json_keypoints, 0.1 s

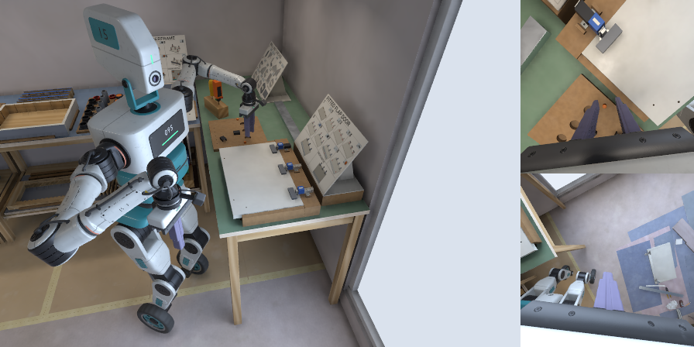R 379 -340 279, 0 0 -100, 0 -100 0, 0. L 228 543 90, 0 1 -100, -8 -100 -1, 39. Base. Camera 797 -808 1028, -27 72 -64, 93 36 1
{"right": {"points": [378.7, -339.5, 399.4, 378.8, -329.8, 279.4, 378.8, -349.8, 279.4]}, "left": {"points": [227.7, 542.2, 210.3, 225.4, 513.6, 90.0, 230.0, 572.4, 90.5]}, "base": [0.0, 0.0, 0.000]}

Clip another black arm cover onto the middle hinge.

{"right": {"points": [378.7, -339.4, 399.2, 379.0, -329.7, 279.2, 379.0, -349.7, 279.2]}, "left": {"points": [180.7, 541.6, 204.6, 173.8, 513.5, 84.5, 187.0, 570.9, 84.8]}}
